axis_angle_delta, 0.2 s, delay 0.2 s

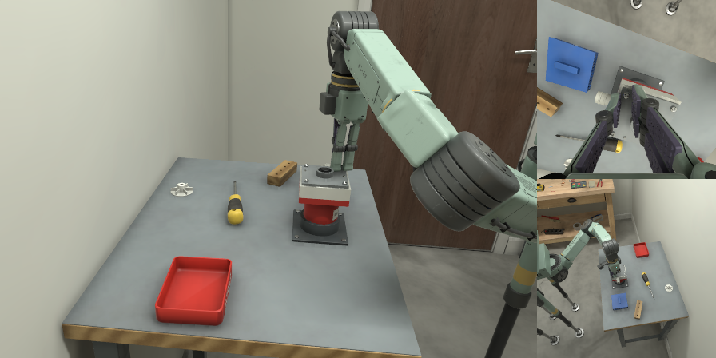R 575 -166 141, -1 0 -100, -15 99 0, 15. Base. Camera 804 616 473, -10 -90 -43, -99 9 4

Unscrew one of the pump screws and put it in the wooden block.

position: -0.2 -0.6 -0.1; rotation: 0.00 0.00 -1.00 52.8; gripper: 1.5
base: 0.0 0.0 0.0
